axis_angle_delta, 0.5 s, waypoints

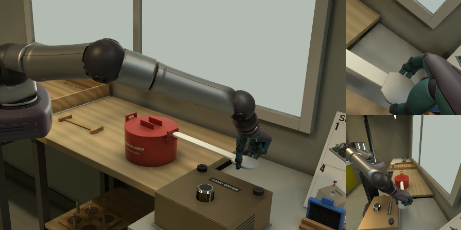R 674 -230 112, -5 7 -100, 85 53 0, 58, tips 14 7 124, 24 79 125, 6 79 125, -10 43 56, -22 41 51. Base. Camera 88 -1333 735, 29 88 -37, 95 -30 2

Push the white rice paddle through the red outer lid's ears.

position: -0.4 0.7 0.0; rotation: 0.87 -0.50 -0.04 0.1; gripper: 4.3; thumb: 0.5 4.2 -0.9; index: -0.2 -2.1 -0.5; middle: 0.0 -2.0 -0.6; ring: 0.0 -0.1 0.0; little: 0.0 0.0 0.0
base: 0.0 0.0 0.0
